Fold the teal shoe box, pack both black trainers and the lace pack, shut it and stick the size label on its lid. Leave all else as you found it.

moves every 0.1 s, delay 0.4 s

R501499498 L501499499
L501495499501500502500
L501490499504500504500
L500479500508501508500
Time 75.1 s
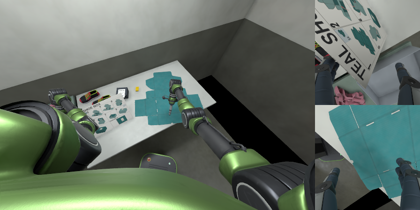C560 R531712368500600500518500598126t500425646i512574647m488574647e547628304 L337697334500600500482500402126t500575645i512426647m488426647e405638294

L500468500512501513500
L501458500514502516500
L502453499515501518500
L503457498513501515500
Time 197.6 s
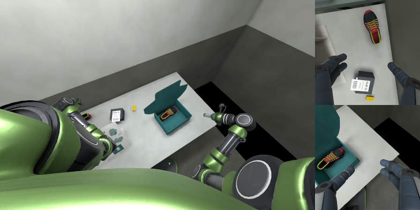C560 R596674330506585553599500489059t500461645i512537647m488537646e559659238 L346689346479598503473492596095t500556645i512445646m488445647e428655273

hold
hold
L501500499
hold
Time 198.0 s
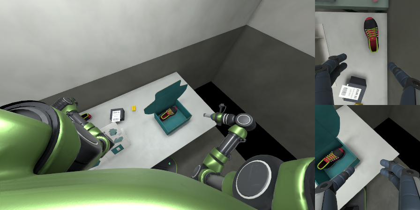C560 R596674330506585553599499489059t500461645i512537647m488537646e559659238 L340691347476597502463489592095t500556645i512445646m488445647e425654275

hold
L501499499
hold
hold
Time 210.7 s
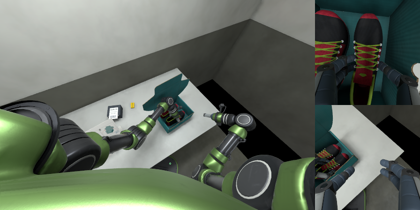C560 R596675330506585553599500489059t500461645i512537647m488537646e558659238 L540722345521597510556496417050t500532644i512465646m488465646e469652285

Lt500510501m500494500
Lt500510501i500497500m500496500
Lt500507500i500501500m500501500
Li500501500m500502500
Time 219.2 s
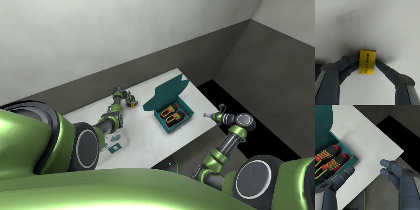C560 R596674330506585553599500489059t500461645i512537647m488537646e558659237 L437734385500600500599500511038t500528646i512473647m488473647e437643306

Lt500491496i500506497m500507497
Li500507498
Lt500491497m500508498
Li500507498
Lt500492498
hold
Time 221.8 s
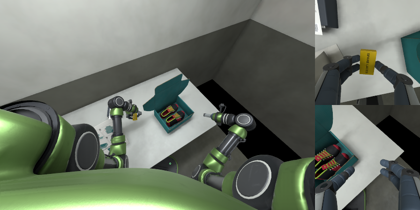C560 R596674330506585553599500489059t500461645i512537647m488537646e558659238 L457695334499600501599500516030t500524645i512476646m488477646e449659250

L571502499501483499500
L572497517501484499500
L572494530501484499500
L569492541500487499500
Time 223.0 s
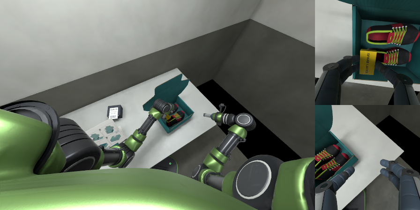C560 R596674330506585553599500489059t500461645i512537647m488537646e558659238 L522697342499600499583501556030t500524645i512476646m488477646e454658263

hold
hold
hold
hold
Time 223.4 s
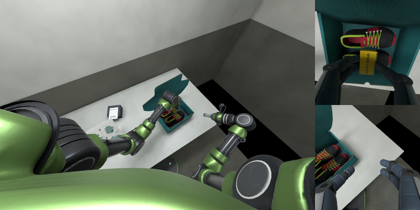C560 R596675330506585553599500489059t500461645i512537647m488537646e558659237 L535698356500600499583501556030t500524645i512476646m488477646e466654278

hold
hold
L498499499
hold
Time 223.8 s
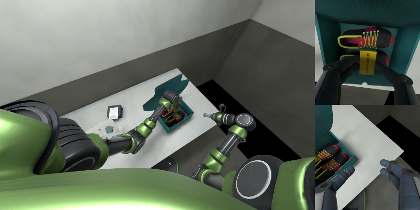C560 R596674330506585553599500489059t500461645i512537647m488537646e558659238 L536698357500600500583500556030t500524645i512476646m488477646e468654280

L498499499
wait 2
L499506500
L499513500
L499524499
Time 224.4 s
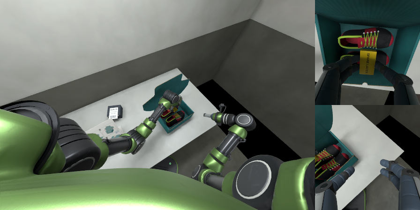C560 R596674330506585553599500489059t500461645i512537647m488537646e558659238 L536698357500600500583500556030t500524645i512476646m488477646e467654280

L499531499
L499534498
L499531499
L499524499
L499518499
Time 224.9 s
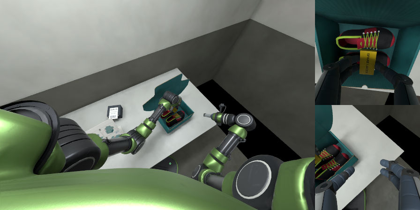C560 R596674330506585553599500489059t500461645i512537647m488537646e558659238 L536701357500600500583500556030t500524645i512476646m488477646e467654280

L499513499
L499509499
hold
hold
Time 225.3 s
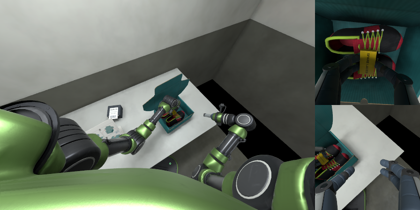C560 R596674330506585553599500489059t500461645i512537647m488537646e558659238 L536712357500600500583500556030t500524645i512476646m488477646e467654279

hold
hold
R499499499 L499499499
hold
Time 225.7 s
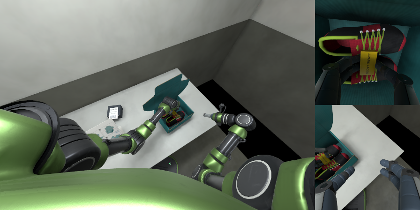C560 R596674330506585553599500489059t500461645i512537647m488537646e558659238 L536716357500600500583500556030t500525645i512477646m488477646e467654280

hold
hold
Lt500492498i500505499m500506498
Lt500497500i500502500m500503500
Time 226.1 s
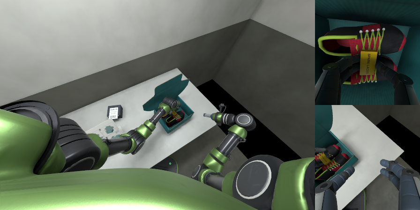C560 R596674330506585553599500489059t500461645i512537647m488537646e558659238 L536716357500600500583500556030t500524645i512477646m488477646e467654280

Lt500501500i500499500m500499500
Lt500502500i500498500m500498500
Lt500503500i500497500m500497500
Lt500503500i500496500m500496500
Lt500505500i500495500m500494500
hold
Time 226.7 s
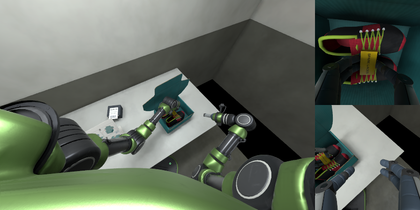C560 R596674330506585553599500489059t500461645i512537647m488537646e558659238 L536716357500600500583500556033t500526646i512476646m488476646e467654280

Li500497500
hold
hold
L499497499
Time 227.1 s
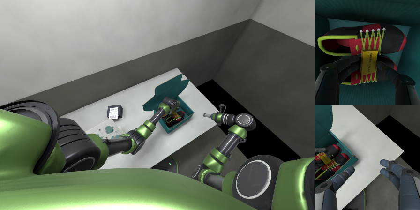C560 R596674330506585553599500489059t500461645i512537647m488537646e558659237 L536716357500600500583500556042t500530646i512472646m488472646e467654279

L498494499i500499501
L498486499
L498477499
L499468498
L500462498
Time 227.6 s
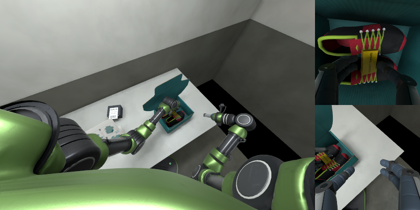C560 R596674330506585553599500489059t500461645i512537647m488537646e558659237 L536716357500600500583500556046t500532646i512470646m488469646e467654279

L501464498
L500469498
L500481498
L499490499
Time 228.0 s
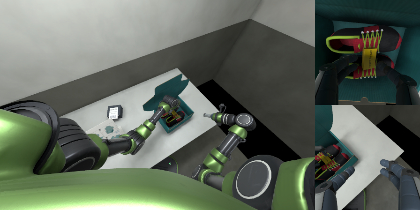C560 R596674330506585553599500489059t500461645i512537647m488537646e558659237 L535709357500600500583500556046t500532646i512469647m488469646e467654279

hold
hold
hold
R498497508503497500500t500502500i500497500m500498500 L498496498503504502500t500497500i500503500m500502500
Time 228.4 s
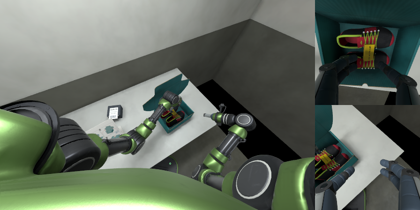C560 R596674330506585553599500489059t500461645i512537647m488537646e558659238 L536698357500600500583500556046t500532646i512469647m488469646e467654279

R498495518508493500500t500511500i500489500m500489500 L496491497508510504500t500495500i500506500m500505500
R497491536515487500500t500503500i500497500m500497500 L493483494516520507500t500498500i500502500m500501500
R497489551521482500500t500512498i500491498m500490499 L490476493523528509500t500495499i500504499m500504500
R496486563525478502500t500505500i500495500m500495500 L488471491528534509500t500498500m500501500
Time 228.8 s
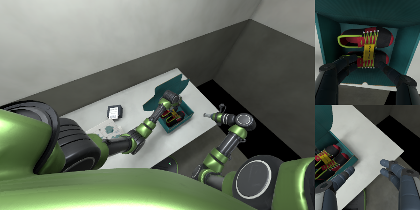C560 R596674330506585553599500489059t500461645i512537647m488537646e558659237 L536698357500600500583500556046t500532646i512469647m488469646e467654280

R496485569527476503500i500495500 L486469491532537508500t500495499i500504499m500503500
R496484572528476505500t500503500i500497500m500497500 L484468491533538505500t500499500i500501500m500501500
R496483573528476507500t500513497i500490498m500490498 L483468491534538501500t500501500
R496484571526476509500t500503500i500497500m500498500 L482468492534538496500
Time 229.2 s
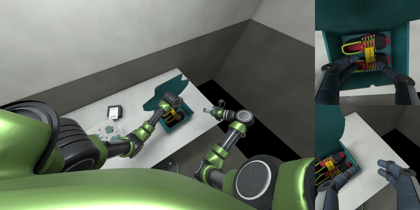C560 R595672344496574567600500505042t500470644i512529646m488529646e562658242 L533692355494598520594498534038t500528645i512473647m488473646e465655275

R496484566524477510500t500497501i500501500m500501500 L482469492534539492500
R497487552519482509500t500493502 L482469493533539488500
R497490538514488507500i500503501m500503501 L482469494531538485500i500499500
R498495520507493504500 L482470495528537482500
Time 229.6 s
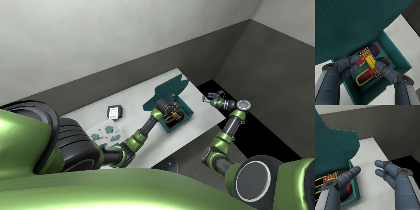C560 R593666369470548582594500534026t500479644i512522646m488522646e574655258 L529681353507582557599499489034t500526645i512475646m488474646e454658263

L483471496525535480500
L486475497520528482500
R499499499 L490481498514520486500
L495489499508511492500
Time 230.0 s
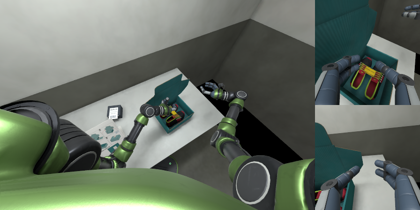C560 R592661387449525582585500553035t500473645i512525646m488525646e586644278 L524670351547554570584499445036t500527645i512475646m488474646e444658248

hold
hold
hold
hold
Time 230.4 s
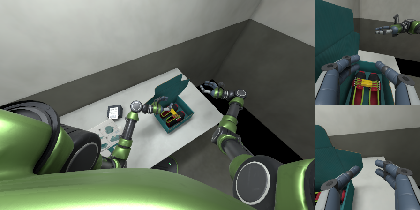C560 R592661388447524581584500555035t500473645i512526647m488526647e588642281 L520661350576527560562499421036t500527645i512474646m488474646e446658247

hold
B500498501
B498494506
B496486512
B494478519
R502499497 B493470525
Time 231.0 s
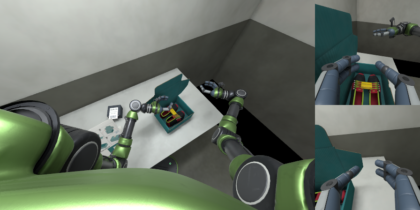C560 R592661388447524581584500554035t500473645i512526647m488526647e588642281 L520661350578524558560500420036t500527645i512474646m488474646e447658248

B491464531
B489457537
B488451542
B487446547
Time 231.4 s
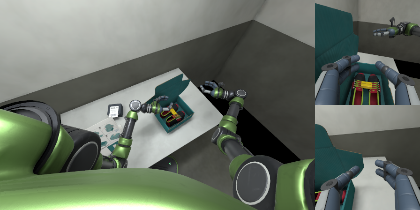C560 R592661388447525581584500554035t500473645i512526647m488526647e589642280 L521661350578524558560500420036t500527645i512474646m488474646e448658247

B487441550
B486437554
B485434557
B484432559
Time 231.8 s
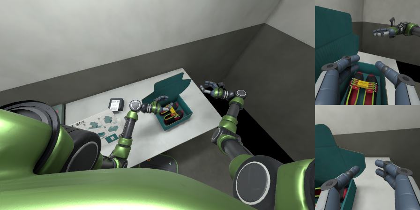C560 R592661388447524581584500554035t500473645i512526647m488526647e588642281 L520661350578524558560500420036t500527645i512474646m488474646e447658248

B485430560
B485429560
B485430560
B484432559
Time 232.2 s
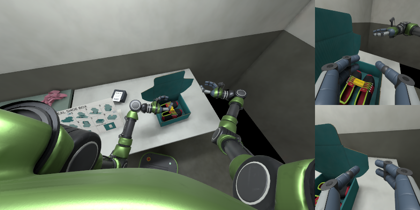C560 R592661388447524581584500554035t500473645i512526647m488526647e588642281 L520661350578524558560500420036t500527645i512474646m488474646e447658248

B485434557
B486436555
B487439552
B487444548
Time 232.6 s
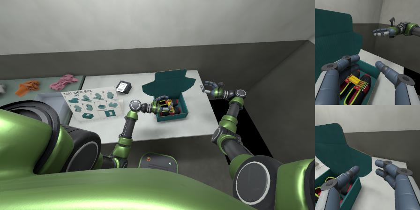C560 R592661389447524581584500554035t500473645i512526647m488526647e588642281 L520661351578524558560500420036t500527645i512474646m488474646e447658249

B488450543
B489456539
B490462533
B492469527
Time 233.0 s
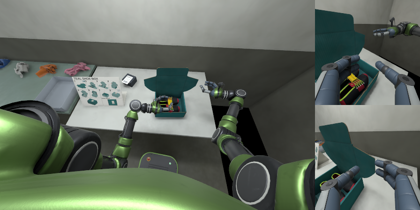C560 R592661389447524581584500554035t500473645i512526647m488526647e587642282 L520661351578524558560500420036t500527645i512474646m488474646e447658249

B494476521
B496483515
B497491508
hold
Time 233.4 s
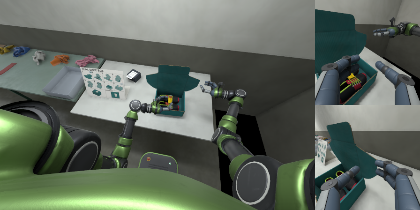C560 R591661389447524581584500554035t500473645i512526647m488526647e587642281 L520661351577525558560500420036t500527645i512474646m488474646e446658249

hold
hold
hold
hold
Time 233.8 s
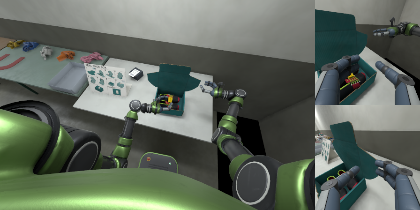C560 R591661389447524581584500554035t500473645i512526647m488526647e586642281 L519661351577525558560500420036t500527645i512474646m488474646e446658249

hold
hold
hold
hold
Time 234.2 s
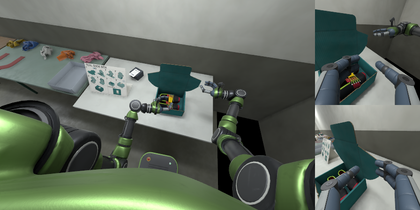C560 R592661388447524581584500554035t500473645i512526647m488526647e588642281 L520661350578524558560500420036t500527645i512474646m488474646e447658248

hold
R499504499e501504501 L499504499e500505501
R499512499e501513501 L499513499e500513501
R499522499e501521501 L500522499e500522501
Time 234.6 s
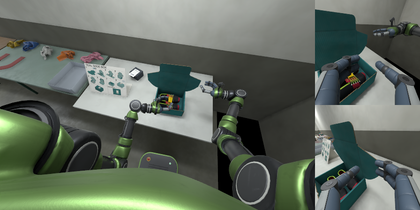C560 R592661388447524581584500554035t500473645i512526647m488526647e587642281 L520661350578525558560500420036t500527645i512474646m488474646e446658248

R499528499e501525501 L499528499e500526501
R499529499e501526501 L499529499e500527501
R499525499e501526501 L499525499e500527501
R499517499e501522501 L499517499e500522502
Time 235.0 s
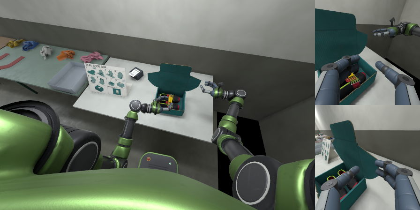C560 R592661388447524581584500554035t500473645i512526647m488526647e588642281 L520661350578524558560500420036t500527645i512474646m488474646e447658248

hold
hold
hold
hold
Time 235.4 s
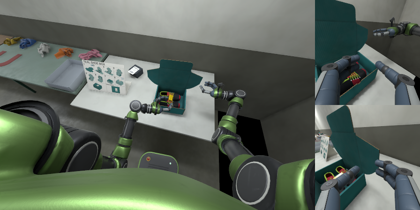C560 R592662388447524581584500554035t500473645i512526647m488526647e588642281 L520662350578525558560500420036t500527645i512474646m488474646e447658248

hold
R500499503 L493500507
R501499509 L486500516
R503499518 L473500531
R504499525 L463500544
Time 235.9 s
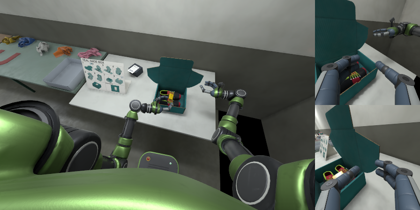C560 R592661388447524581584500554035t500473645i512526647m488526647e588642281 L520660350578524558560500420036t500527645i512474646m488474646e447658248

R503499530 L454500555
R502499531 L450500560
R497499525 L449499561
R491498518 L448499561
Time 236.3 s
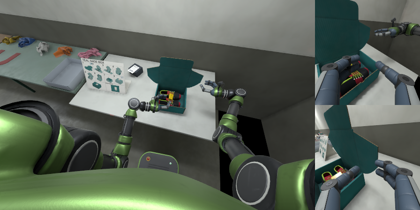C560 R592661391447524581584500554035t500473645i512526647m488526647e589640284 L516661355578524558560500420036t500527645i512474646m488474646e448659252

R485498510 L448499560
R482498506 L448499560
R484499502 L450500560
R488499501 L454499559
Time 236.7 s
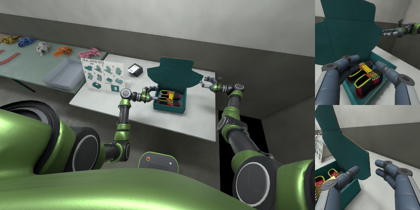C560 R593661401447524581584500555035t500473645i512526647m488526647e593630293 L500661374578524558560500420036t500527645i512474646m488474646e448658270

L465499556
R497499499 L477499551
L492500546
L503499540
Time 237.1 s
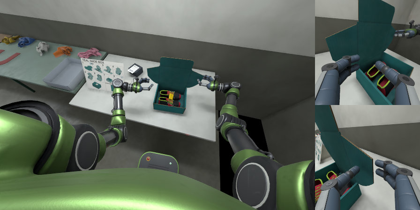C560 R588661404447524581584500554035t500473645i512526647m488526647e591630295 L483661396578524558560500420036t500527645i512474646m488474646e442651292

L512499531
L517499522
L519500511
L520499502
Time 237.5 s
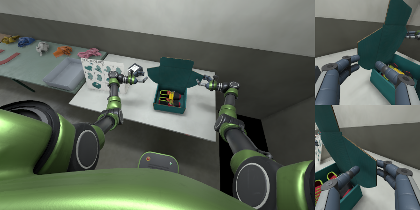C560 R587661405447525581584500554035t500473645i512526647m488526647e590631294 L473661414578524558560500420036t500527645i512474646m488474646e437639311

L517499497
L513499496
hold
L503499498
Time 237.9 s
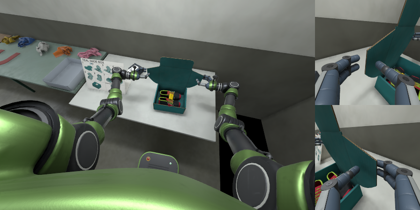C560 R587661404447524581584500554035t500473645i512526647m488526647e590631294 L478661424578524558560500420036t500527645i512474646m488474646e437631321

hold
hold
hold
hold
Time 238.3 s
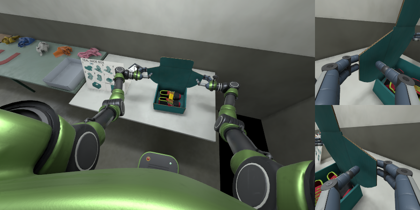C560 R587661405447524581584500554035t500473645i512526647m488526647e590631294 L483661423578524558560500420036t500527645i512474646m488474646e440632320

R500498498 L500499498
R500498497 L501498498
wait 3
R499499499t500504500i500495500m500495500 L500499498t500497500i500503500m500504500
R498499499t500505500 L501499498t500496500i500504500
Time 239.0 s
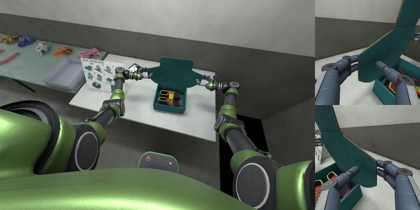C560 R587661404447524581584500554035t500473645i512526647m488526647e590631294 L483661423578524558560500420036t500527645i512474646m488474646e440632320

R497499499i500494500m500494500 L502499498t500496500i500504500m500504500
R496498499t500505500i500494500m500494500 L503499498t500496500i500504500m500504500
R496498499t500505500i500494500m500494500 L503499498t500496500i500504500m500504500
R496498499t500505500i500494500m500494500 L503499497t500496500i500504500m500504500
R497499498t500505500i500494500m500494500 Lt500496500i500504500m500504500
